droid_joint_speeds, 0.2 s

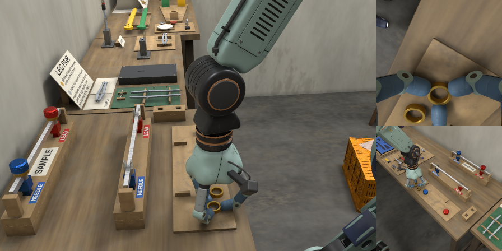R joints -2 30 106 -1 34 15, 457 16 4, 0 -1 -100, 98 -21 0, 23, tips 0 -19 131, 17 10 131, -17 10 131. Torso joints 218. Camera 617 491 477, -21 -84 -50, -97 26 -3

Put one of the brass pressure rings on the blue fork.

[0.01, -0.15, -0.05, 0.01, 0.20, -0.02, 0.95, 0.000, 0.000, 0.000, -0.006, -0.004, -0.003, 0.002, -0.006, 0.000, 0.000]
